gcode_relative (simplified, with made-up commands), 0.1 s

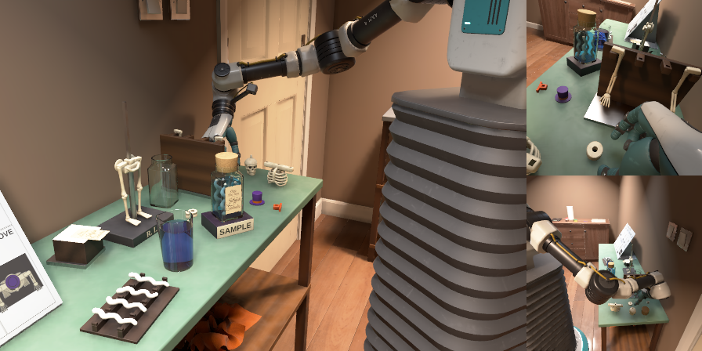R 340 -494 44, -21 36 -91, 86 52 0, 23, tips 15 21 125, 15 74 125, 7 44 74, -10 40 66, -22 39 59. Base. Camera 767 552 427, -42 -84 -34, -90 44 2

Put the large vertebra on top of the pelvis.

G91 G1 X-1.7 Y6.2 Z-6.4 A0.0 B0.0 C0.0 S23.0
